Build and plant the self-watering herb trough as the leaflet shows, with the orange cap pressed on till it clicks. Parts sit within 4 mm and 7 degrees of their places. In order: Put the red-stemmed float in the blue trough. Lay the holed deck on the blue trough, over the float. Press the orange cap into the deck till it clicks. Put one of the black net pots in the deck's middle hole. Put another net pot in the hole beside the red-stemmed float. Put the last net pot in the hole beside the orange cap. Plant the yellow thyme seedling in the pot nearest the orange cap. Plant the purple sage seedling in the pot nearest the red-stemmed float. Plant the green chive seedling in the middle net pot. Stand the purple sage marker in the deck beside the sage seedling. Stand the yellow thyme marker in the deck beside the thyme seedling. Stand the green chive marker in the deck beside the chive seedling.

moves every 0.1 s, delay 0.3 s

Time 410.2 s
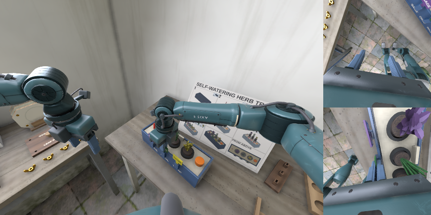C538 R503618331499600500570501571003e573554306 L442585308500600500596500472067e375527274 E504538

hold
hold
hold
R500500501500500500513
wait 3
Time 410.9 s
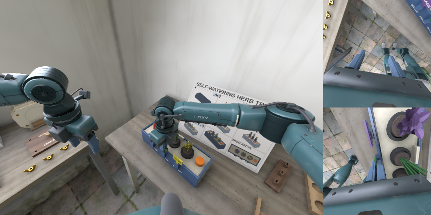C538 R503618331499600500570500571004e573554306 L442586308500600500596500472067e375527274 E504538

hold
hold
R500489499
R500476499500500500507
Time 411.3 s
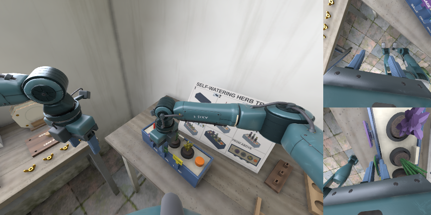C538 R503618332499600500570500571016e573554306 L442586308500600500596500472067e375527274 E504538

R498466498
R496462496500500500522
R495467495
R495475495499500500524
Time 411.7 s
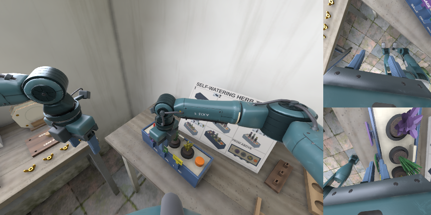C538 R503611331499600500570500571022e574550307 L442586308500600500596500472067e375527274 E504538

R495479495
R496479495500500499522
R495477494
R494476493
